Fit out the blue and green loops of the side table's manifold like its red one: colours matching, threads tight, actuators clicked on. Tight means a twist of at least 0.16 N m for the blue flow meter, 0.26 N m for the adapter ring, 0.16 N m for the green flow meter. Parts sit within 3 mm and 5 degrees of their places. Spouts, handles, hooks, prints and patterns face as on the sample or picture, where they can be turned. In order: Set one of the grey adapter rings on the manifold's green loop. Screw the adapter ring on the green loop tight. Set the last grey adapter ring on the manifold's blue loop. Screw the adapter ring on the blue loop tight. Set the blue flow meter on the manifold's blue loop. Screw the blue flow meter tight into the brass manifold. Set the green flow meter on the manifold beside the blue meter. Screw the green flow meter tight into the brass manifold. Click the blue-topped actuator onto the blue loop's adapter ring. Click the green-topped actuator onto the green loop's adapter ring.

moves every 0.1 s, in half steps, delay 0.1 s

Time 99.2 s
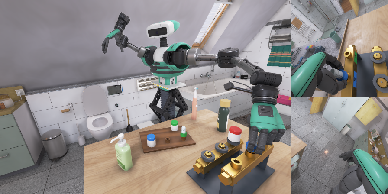C520 R447497491500600499410500456096t515488623i521606624m504606625r487607622l472604602e451479580 L581579340500600501557499582024t516474624i523435625m506435625r490457556l478458551e612518441

L500500500500558500500
L500500498500528502500t500481495i499510497m500508497
L500500500500508500500
hold
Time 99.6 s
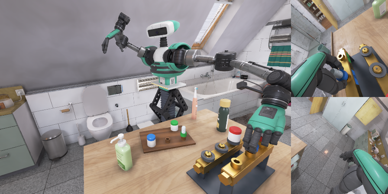C520 R447497490500600500410500455096t515488623i521606624m504606625r487607622l472604602e451479580 L581579340500600500580500559024t516474624i523435625m506436625r490457556l478458551e604521435

Lt500482495
Lt500492498i499505499m500504499
Lt501500500i500499500m500501500
Lt500501500m500499500
Lt500501500i500498500m500498500
Lt500502500i500498500m500498500
Lt500503500i500497500m500497500
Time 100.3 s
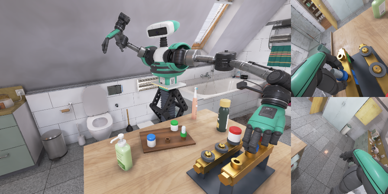C520 R447497490500600500410500455096t515488623i521606624m504606625r487607622l472604602e451479580 L581579340500600500581500559029t516477624i524433625m506433625r490457556l478458551e604521435

Lt500503500i500497500m500497500
Lt500501500i500497500m500496500r500501502l500501501
Lr501504503l500500503
Lr500501505l500501503
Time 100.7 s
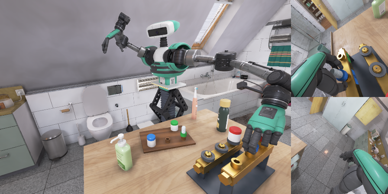C520 R447497490500600500410500455096t515488623i521606624m504606625r487607622l472604602e451479580 L581579340500600500581500559035t516479624i524429625m506429625r490458557l478459552e604521435

Lt499499500i500499500r500501504l501502506
Lr500499505
L500500500500480500500r500501505l500500503
L502500500500450500500l500500502
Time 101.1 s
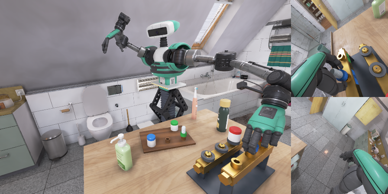C520 R447497490500600500410500455096t515488623i521606624m504606625r487607622l472604602e451479580 L581579340500600500580500560035t515478624i524428625m506428625r490459563l479461557e604521435

L504498503500430500500r500500502
L500496502500426502500r500500501
L498496502500424502500
L498498500500422502500l501500501
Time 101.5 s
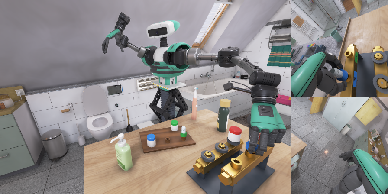C520 R447497491500600500410500455096t515488623i521606624m504606625r487607622l472604602e451479580 L581579341500600500542499591035t515478624i524428625m506428625r490460566l478461559e612517441

L498500500500422502500e496472497
L498500498500420502500
L498500498502410500500
L500502500502398500500
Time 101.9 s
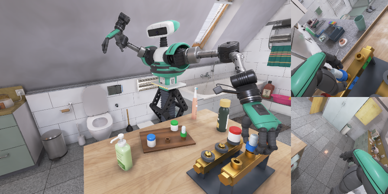C520 R447497490500600500410500455096t515488623i521606624m504606625r487607622l472604602e451479580 L581578340500600500485500599035t515478624i524428625m506428625r490460566l479461560e612511441

L502500500500392500500
L500500500500390500500
L500500500502390500500
L500500500504392501500
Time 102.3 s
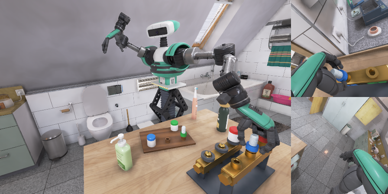C520 R447497491500600500410500455096t515488623i521606624m504606625r487607622l472604602e451479580 L581578340499600499420500560035t515478624i524428625m506428625r490460566l479461560e601513433

L500500500504404501500
L500502502502420498500t500497500i500503500m500503500
L499500504502452498500t500495500i500505500m500505500
Lt500495500i500505500m500505500
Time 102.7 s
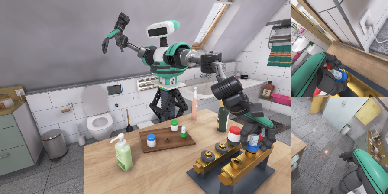C520 R447497490500600500410500456096t515488623i521606624m504606625r487607622l472604602e451479580 L581578340500600500400500500032t515477624i524430625m506430625r490460566l479461560e580520423

Lt500495500i500505500m500505500
L502500502t500501500i500505500m500501500
Lt500498500i500501500m500502500
L500500502t500493498i499501499m500503498r500500499l500500499
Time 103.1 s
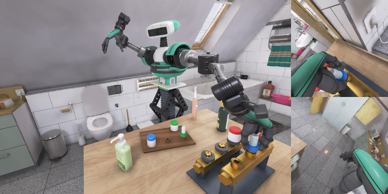C520 R447497490500600500410500455096t515488623i521606624m504606625r487607622l472604602e451479580 L581578340500600500400500498028t515476625i524434626m506432626r490460566l479461560e576521422

Lt500489498i499502499m500504498r500500497l500500497
L500500500500504500500t500492498
L502498500500530500500r500500497
L502498500500560500500t500494499r500500497l500500498
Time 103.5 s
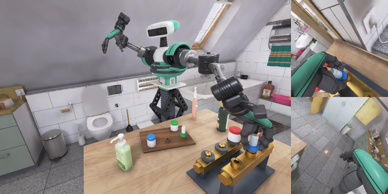C520 R447497490500600500410500455096t515488623i521606624m504606625r487607622l472604602e451479580 L581578340500600500400500501026t515474624i524433625m506432625r490460563l479460557e577521423

L502498502500586500500t500493499l500500498
L502500502498602502500t500492498i500503499r500500497l501499498e608464547
L500500502498608502500t500490498m500504499l501499498
L500500502500608500500i500504499r500499497l500499498
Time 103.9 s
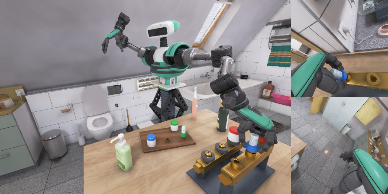C520 R447497490500600500410500455096t515488623i521606624m504606625r487607622l472604602e451479580 L581579340500600500421500561026t516474624i524434625m506433625r490460560l479460555e596515430

L500498500500610500500l500500498e565478549
L502498500500608500500t499491498l500500498
L502498500498596502500r500499498l500499498
L502498498498584502500
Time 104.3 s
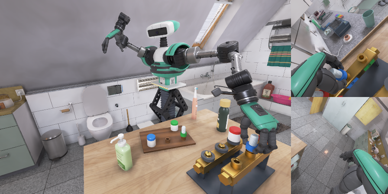C520 R447497490500600500410500455096t515488623i521606624m504606625r487607622l472604602e451479580 L581579341501600501486499599026t516474624i524434625m506432626r490459558l479459552e610510439

L502498498498578502500
L502498498498578500500r499498499
L502500498498578500500
L502500498498578500500t499495499i499502499m500503499r500499500
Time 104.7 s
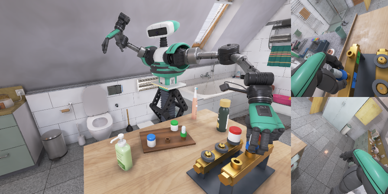C520 R447497491500600500410500455096t515488623i521606624m504606625r487607622l472604602e451479580 L581579341501600501542499591026t516474624i524434625m506432626r490458556l478458551e612514442

L502500498498576500500t500499500i500501500m500501500r501501500
L500500498500562502500t500501500i500499500m500499500
L500498498500534502500t500502500i500499500m500498500r500501500
Lt499502500i500498500m500497500
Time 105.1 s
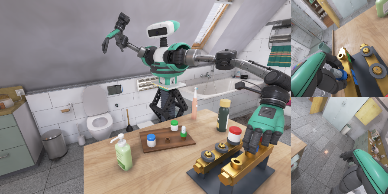C520 R447497490500600499410500455096t515488623i521606624m504606625r487607622l472604602e451479580 L581579341500600500579500561028t517475625i524432625m506432626r491458556l478458551e606520436

Lt499502500i500497500m500497500
Lt499503500i500497500m500497500
Lr500501502l500501501
L498500500500486500500t499501500r500500504
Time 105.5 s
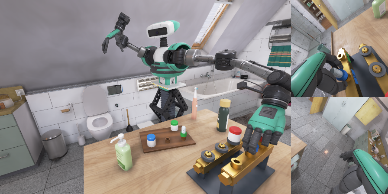C520 R447497491500600500410500455096t515488623i521606624m504606625r487607622l472604602e451479580 L581579341500600500580500560035t516478625i524429625m506428626r490458556l478458551e604520435

L500502500500458500500r500501503l501502505
L502500500500434500500m500501500r500501506l501501503e547486536
L502496500500426500500l501502504
L498494500500424502500r500500504l501502503
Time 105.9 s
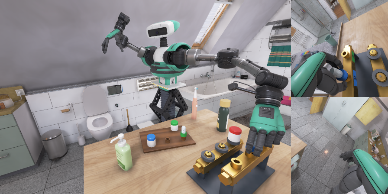C520 R447497490500600500410500455096t515488623i521606624m504606625r487607622l472604602e451479580 L581579340501600500556499583036t515479625i524429625m506428626r491460562l479460555e610518439

L498498502500424502500r500500502
L496500499500422502500r500500502l500500502
L496500497500422502500
L498500500502412500500
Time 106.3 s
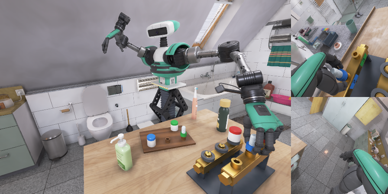C520 R447497491500600500410500456096t515488623i521606624m504606625r487607622l472604602e451479580 L581579340500600500503500600035t515479625i524429625m506428626r491460565l479462558e612510442

L502500500502400500500l500499501
L502500500500392500500
L502500498500390500500
L500500498502390500500
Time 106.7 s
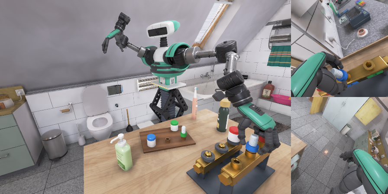C520 R447497491500600500410500455096t515488623i521606624m504606625r487607622l472604602e451479580 L581578340500600499436500577035t515479625i524429625m506428626r491460566l479461559e605510436

L500500500502390500500
L500500502502400500500
L498500502502416500500t500497500i499502500m500502500
L499500504502446500500t500494500i499505500m500506500
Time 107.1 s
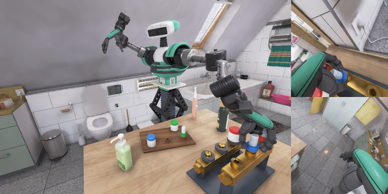C520 R447497490500600500410500455096t515488623i521606624m504606625r487607622l472604602e451479580 L581578340500600499401500514035t515479625i524429625m506428626r491460566l479461559e587518425

Lt500494500
Lt500497500i500505500m500506500
L502500502i500501500m500502499
Lt500493498i500502499m500503498
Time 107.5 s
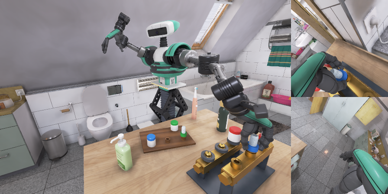C520 R447497490500600500410500455096t515488623i521606624m504606625r487607622l472604602e451479580 L581578340500600499400500497028t515476625i524433626m506433626r491460566l479461559e577522423

Lt500488497i500503499m500504498r500500497l500500497
L500500500500524498500l501500497
L500498500500556498500
L502498500500582500500i499504499m500505498r499500497l501499498
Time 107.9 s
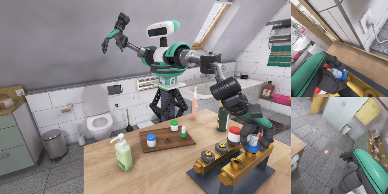C520 R447497490500600500410500455096t515488623i521606624m504606625r487607622l472604602e451479580 L581578340501600500400501509026t515474624i524433625m506433625r491460563l479461557e580521423

L502500500500600502500l500500498e604456544
L502500500500608502500r500500497l500500498
L502500502500608502500r500499497l500500498
L500498500500608500500e567474550
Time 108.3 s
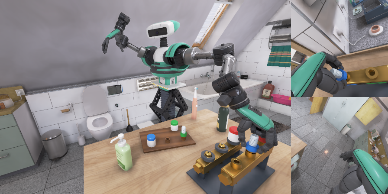C520 R447497491500600500410500455096t515488623i521606624m504606625r487607622l472604602e451479580 L581579340500600500431500572026t516474625i524434625m506433625r490460560l479461554e600513432

L500498500498608500500m500504499r500499497l500499498
L500498500498600502500
L502498500498586502500
L502498498498578502500t499491498r499499499l500499499
